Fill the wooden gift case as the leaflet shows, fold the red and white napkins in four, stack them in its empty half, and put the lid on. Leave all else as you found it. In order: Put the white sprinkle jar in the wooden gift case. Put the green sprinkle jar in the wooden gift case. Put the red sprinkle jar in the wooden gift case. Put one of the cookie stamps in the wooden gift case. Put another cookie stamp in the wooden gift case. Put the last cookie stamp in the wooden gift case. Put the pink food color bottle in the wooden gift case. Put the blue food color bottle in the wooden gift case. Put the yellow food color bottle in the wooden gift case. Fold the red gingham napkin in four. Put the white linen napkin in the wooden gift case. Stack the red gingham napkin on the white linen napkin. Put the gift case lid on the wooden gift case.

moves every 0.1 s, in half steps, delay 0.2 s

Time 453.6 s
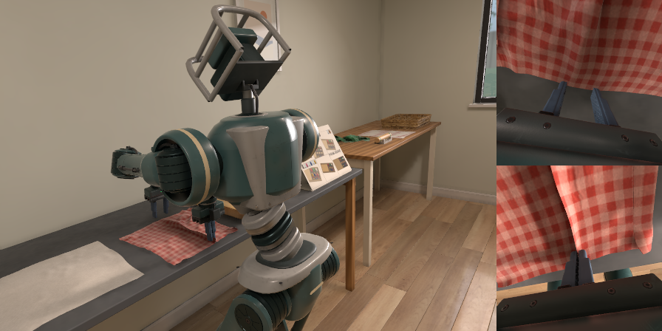C514 R458632511500600500569500573002e494562575 L400628564488599511432500427043e405553485

L499516493
L499516493499498499500
L500516497
L500516500
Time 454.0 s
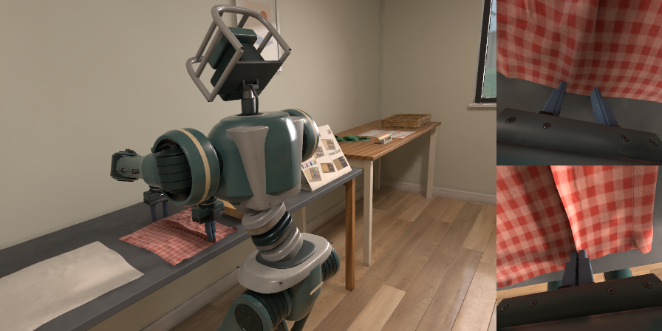C514 R458632511500600500569500573002e494562575 L399631562490599510432500426043e405555485

L500514500
L500510500
hold
hold
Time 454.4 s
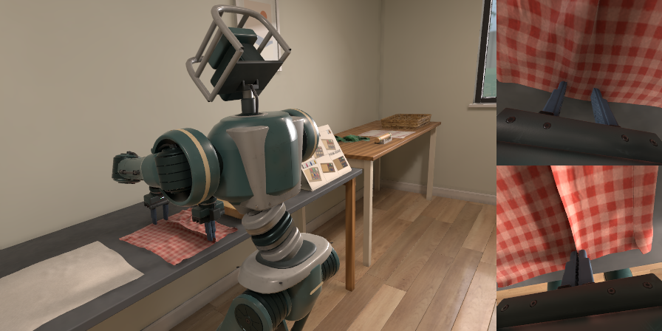C514 R458632511500600500569500573002e494562575 L399633562490599510433500426043e405556485

hold
L500504500500500500492
hold
hold
hold
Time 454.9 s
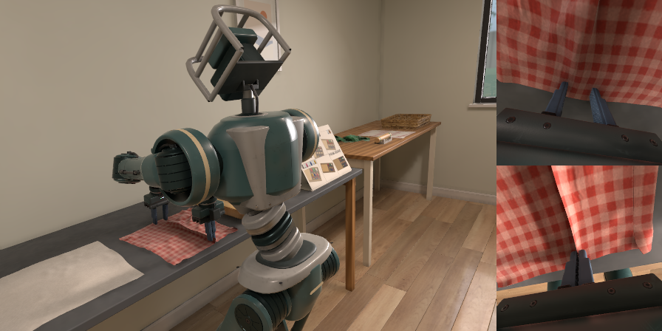C514 R458632511500600500569500573002e494562575 L399633562490599510432500426035e405556485

L500502500500500500491
hold
hold
hold
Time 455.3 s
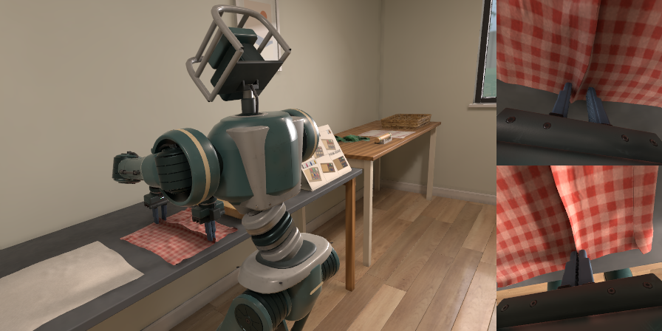C514 R458632511500600500569500573002e494562575 L399633562490599510432500426026e405556485

L500502500500500500491
hold
hold
hold
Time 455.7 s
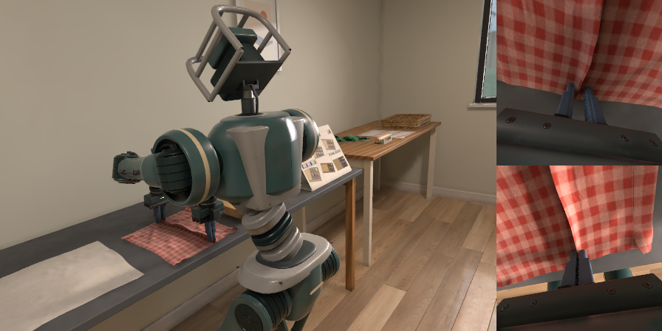C514 R458632511500600500569500573002e494562575 L399633562490599510432500426017e405556485

L500502500500500500492
hold
hold
hold
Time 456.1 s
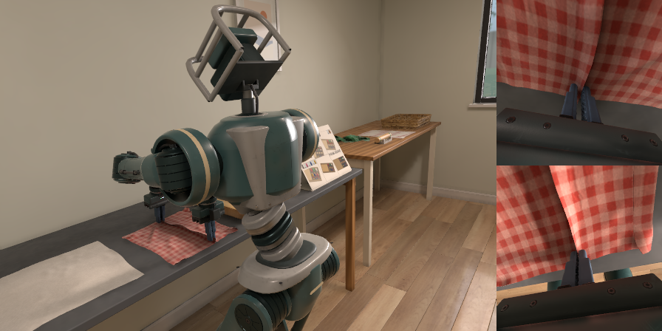C514 R458632511500600500569500573002e494562575 L399633562489599510432500426009e405556485

L500502500500500500495
hold
hold
hold
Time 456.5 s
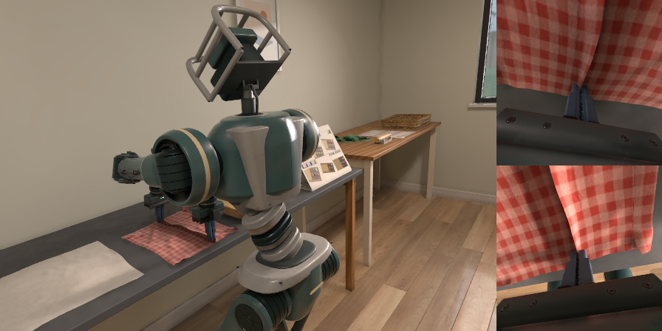C514 R458632511500600500569500573002e494562575 L399633563490599510432500426002e405556485

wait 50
R503486503 L501488501
R504470504 L506470503499502499500
R507454507 L508450509
R508448509 L511440512500502500500
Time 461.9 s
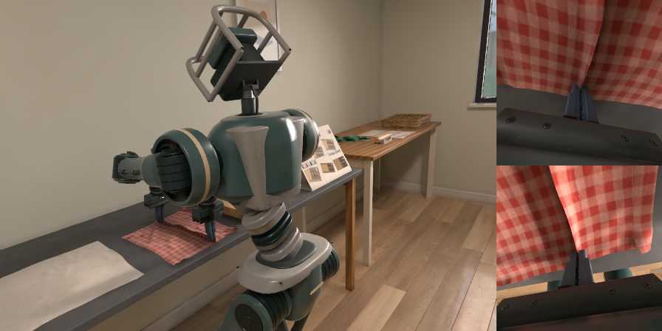C514 R459629511500600500569500573002e495561576 L400631563490599509432500427002e405555485

R508444512 L512436513
R510444510 L512438513500502500500
R512442513 L515440516
R514440515 L516440517501500501500
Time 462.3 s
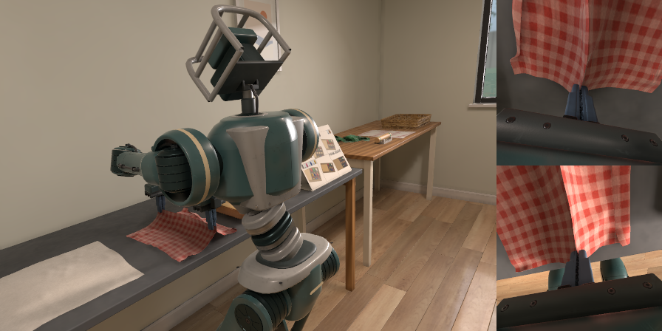C514 R460619513500600500569500573002e497554578 L402620565490599510431500427002e405548486

R514442517 L518442519
R514442517 L518442519501500501500
R516444517 L518442519501500501500
R516444517 L518442519503500503500
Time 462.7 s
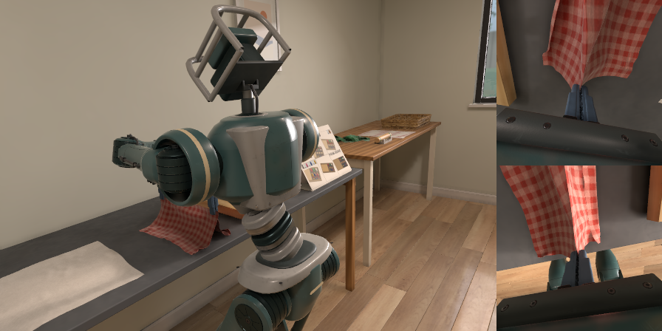C514 R463606516500600500569500573002e501547581 L405607568489599510431500427002e408542489

R515444516e524458508 L518444519
R515442516e527458508 L519442520501500501500e526470516
R515444516 L516446520501500501500
R514452515 L514452517503500503500
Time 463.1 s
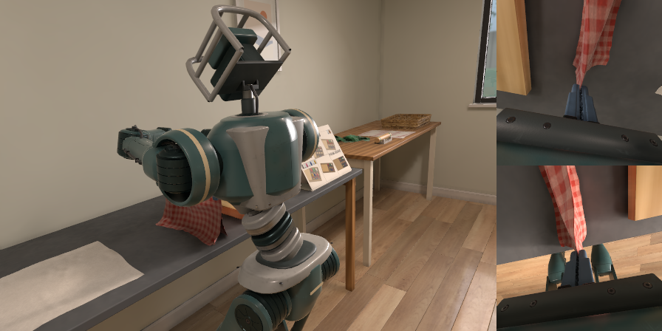C514 R467594520500600500569500573002e507539584 L409595573488599511431500427002e413536491

R511464512 L512462513
R508472509 L508472509
R504484504 L505484506
hold
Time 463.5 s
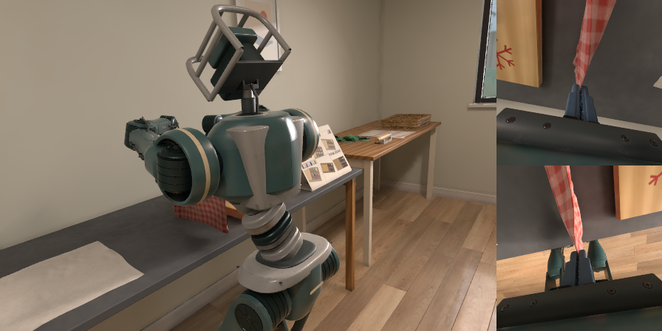C514 R470584523500600500568500573002e511535585 L412585576486598513431500427002e417532494

hold
hold
hold
hold
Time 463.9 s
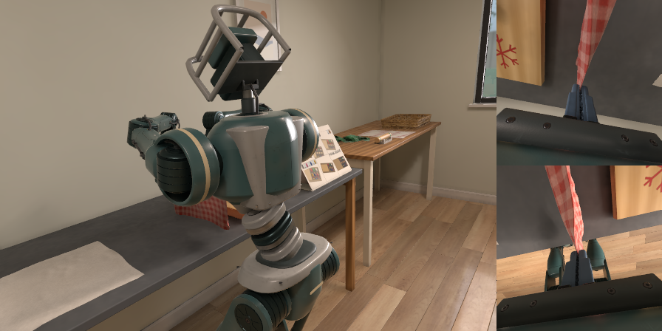C514 R470583523500600500568500573002e512534585 L413584576486598513431500427002e418532494

hold
hold
hold
hold
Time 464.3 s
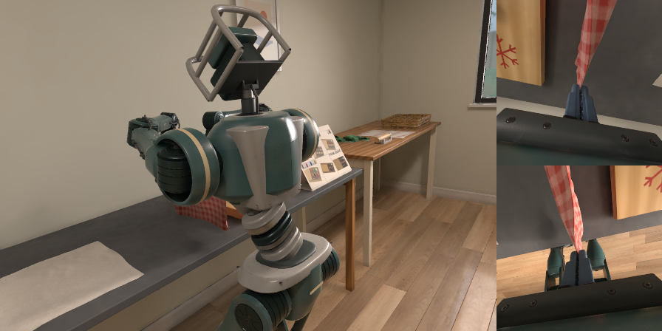C514 R470583523500600500568500573002e512534585 L413584576486598513431500427002e418532494

hold
hold
hold
hold
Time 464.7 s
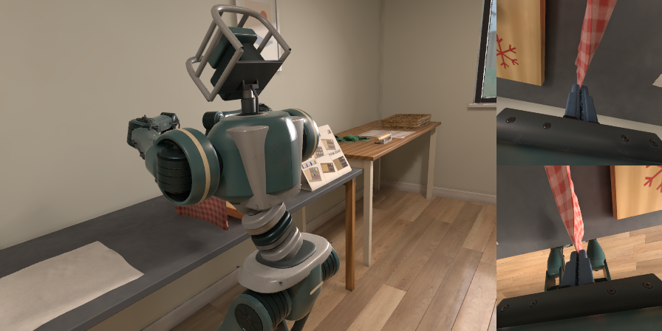C514 R470583523500600500568500573002e512534585 L413584576486598513431500427002e418532494

hold
hold
hold
hold
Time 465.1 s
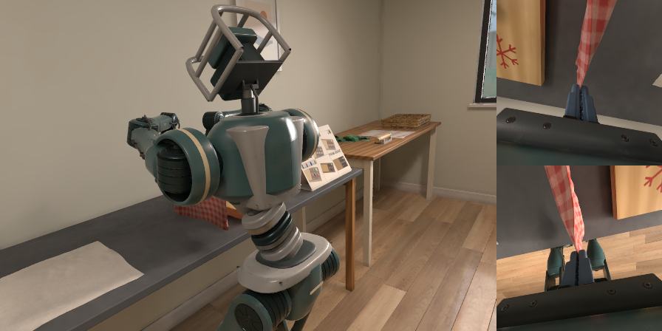C514 R470583523500600500568500573002e512534585 L413584576486598513431500427002e418532494

hold
hold
hold
hold
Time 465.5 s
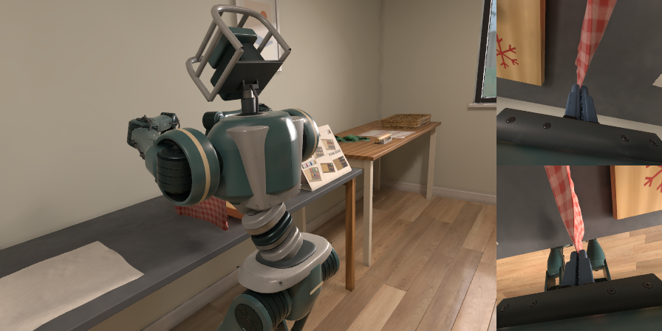C514 R470583523500600500568500573002e512534585 L413584576486598513431500427002e418532494

hold
hold
hold
hold
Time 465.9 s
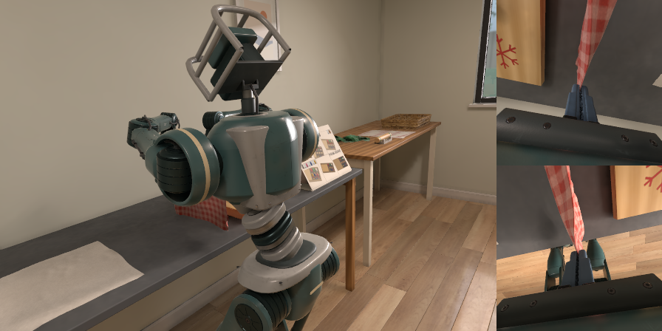C514 R470583523500600500568500573002e512534585 L413584576486598513431500427002e418532494

R495512494 L496512496499500499500
R489524488501502501500 L489524491497500497500
R481534480503502500500 L481534482499500496500
R474534472 L474534475502500496500
R468532467503500497500 L470532468502500496500
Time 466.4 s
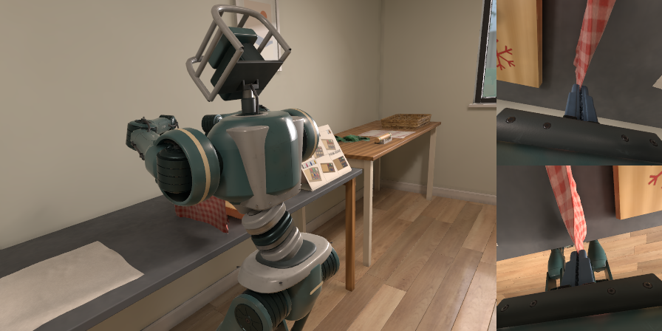C514 R468588521500600501569500572002e507536583 L411588575488599512431500427002e415533493

R467528465504500496500 L467526465503500494500
R469526464504500496500 L466524464504500496500
R467526465504500496500 L466526464504500496500
R468528467506500495500 L468530467506500495500
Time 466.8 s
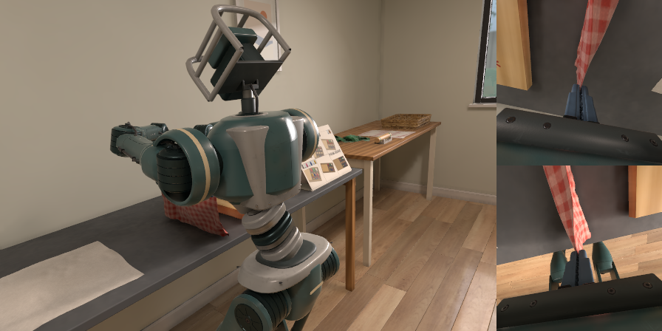C514 R460595512503600504569495572002e495539577 L403595566492599515431505428002e404535484

R470532468506500495500 L470534468507500493500
R473536471506500495500 L473536471507500493500
R475538474507500493500 L474538472507500493500
R475540474509500495500 L475540474507500493500
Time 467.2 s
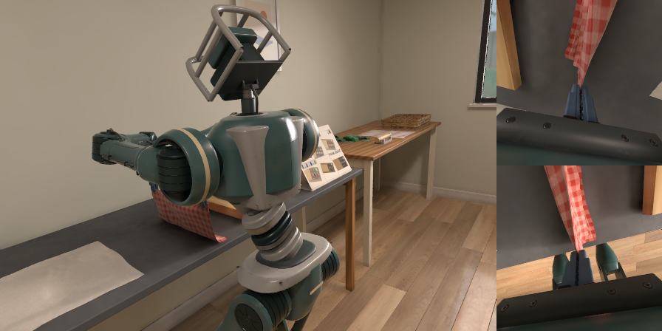C514 R454601506507599508569490572002e484541569 L397601561496598519432511428002e395539475

R475540474509500495500 L474540475507500493500
R475540474509500492500 L475540474507500493500
R474540475509500492500 L475540474509500492500
R474540472507500493500 L474540472509500492500
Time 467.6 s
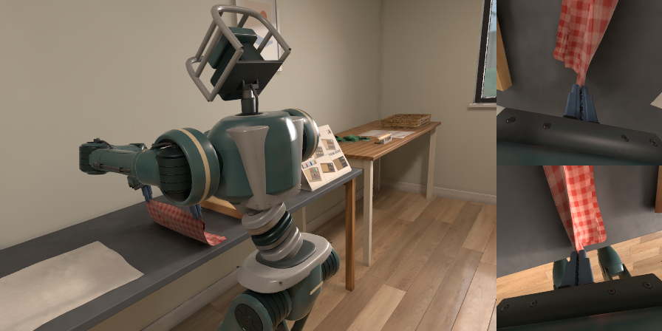C514 R449609501513598514568481571002e475545560 L392610555501597524432518429002e390544467

R475540474507500493500 L474540472509500492500
R475538474509500492500 L475538474509500492500
R475540474509500492500 L475542474509500492500
R475540474510500493500 L475540474510500490500
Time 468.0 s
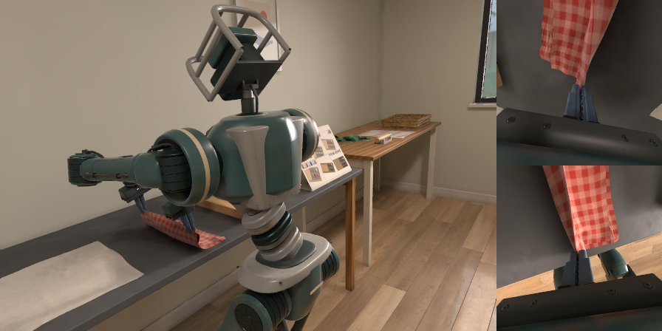C514 R444618496519596520567473569002e468550549 L387618550507595530434527430002e386550459

R477540475510500493500 L475540474510500490500
R477536475509500492500 L477536475509500492500
R478532477507500493500 L479534478509500492500
R481526482506498495500e495548460 L484528483507500493500
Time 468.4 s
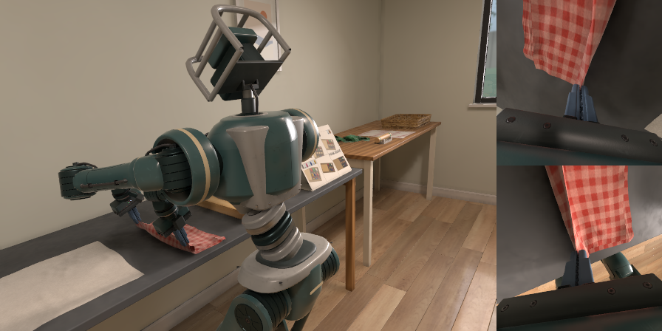C514 R439626490525593526565464567002e463555537 L382627544513592537436536432002e384557451

R486520488504498496500e506572472 L488520487504500496500
R495512494503500497500e509552486 L493510496
Re503518494
hold
